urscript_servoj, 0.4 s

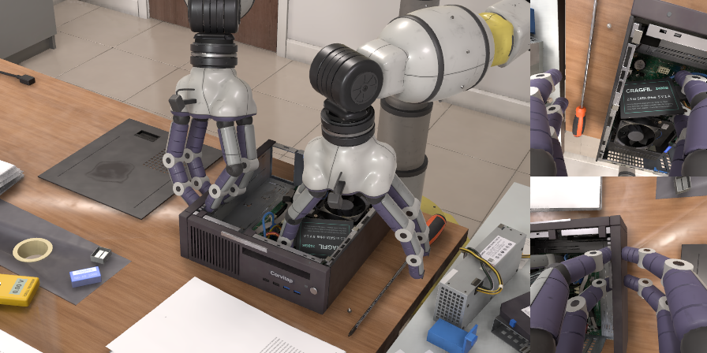R joints 78 -13 -60 29 56 -73 122, 1001 118 81, 30 22 -93, 11 -98 -19, 10, tips 29 -20 234, 29 16 232, -29 20 233, -29 -7 232. L joints 81 19 -75 39 -107 98 -52, 931 383 52, -10 7 -99, 32 -94 -10, 202, tips 30 115 235, 29 -115 234, -29 -116 235, -29 113 235. Torso joints 590. Camera 1924 924 930, -67 -50 -55, -61 79 2
servoj([1.3677, -0.2201, -1.0450, 0.5011, 0.9691, -1.2725, 2.1372]) # right
rq_move(242) # right
set_thumb([0.029, -0.020, 0.234]) # right
set_index([0.029, 0.016, 0.232]) # right
set_middle([-0.029, 0.020, 0.233]) # right
set_ring([-0.029, -0.007, 0.232]) # right
servoj([1.4104, 0.3236, -1.3025, 0.6892, -1.8670, 1.7084, -0.8994]) # left
rq_move(0) # left
set_thumb([0.030, 0.115, 0.235]) # left
set_index([0.029, -0.115, 0.234]) # left
set_middle([-0.029, -0.116, 0.235]) # left
set_ring([-0.029, 0.113, 0.235]) # left
set_torso([0.590])

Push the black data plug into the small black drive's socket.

servoj([1.3614, -0.2070, -1.0393, 0.5274, 0.9728, -1.2718, 2.1511]) # right
rq_move(255) # right
set_thumb([0.029, 0.010, 0.219]) # right
set_index([0.029, -0.020, 0.212]) # right
set_middle([-0.029, -0.017, 0.214]) # right
set_ring([-0.029, 0.027, 0.211]) # right
servoj([1.4043, 0.3279, -1.2916, 0.6986, -1.8591, 1.6924, -0.8902]) # left
rq_move(1) # left
set_thumb([0.030, 0.116, 0.235]) # left
set_index([0.029, -0.115, 0.235]) # left
set_ring([-0.029, 0.119, 0.233]) # left
